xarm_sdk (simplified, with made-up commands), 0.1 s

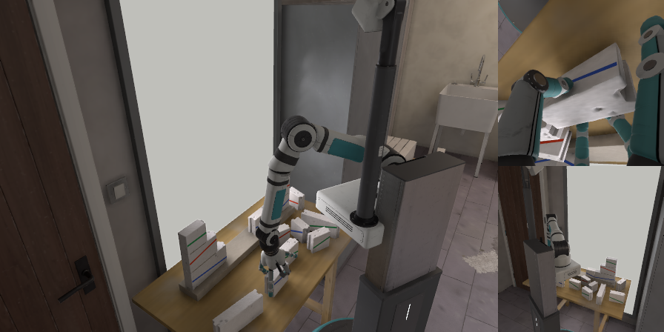R 211 356 93, 13 -24 -96, 88 48 0, 46, tips 0 -30 146, 101 -33 139, 17 26 146, -17 27 146, -102 -33 138. Base. Camera -742 904 1141, 81 -37 -45, -43 -90 -3
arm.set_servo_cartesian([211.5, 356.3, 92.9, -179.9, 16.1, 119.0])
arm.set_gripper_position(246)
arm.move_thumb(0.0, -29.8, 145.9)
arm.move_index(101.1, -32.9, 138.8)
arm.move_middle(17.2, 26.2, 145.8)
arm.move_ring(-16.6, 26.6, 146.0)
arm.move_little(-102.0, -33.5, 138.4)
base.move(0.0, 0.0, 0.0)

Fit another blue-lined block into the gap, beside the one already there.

arm.set_servo_cartesian([219.3, 356.7, 141.2, -179.9, 16.1, 118.9])
arm.set_gripper_position(165)
arm.move_thumb(0.0, -2.8, 130.9)
arm.move_index(95.1, -30.9, 142.8)
arm.move_middle(6.2, 4.2, 133.8)
arm.move_ring(-5.6, 2.6, 133.0)
arm.move_little(-99.5, -32.6, 139.6)
base.move(-0.2, 0.1, 0.0)
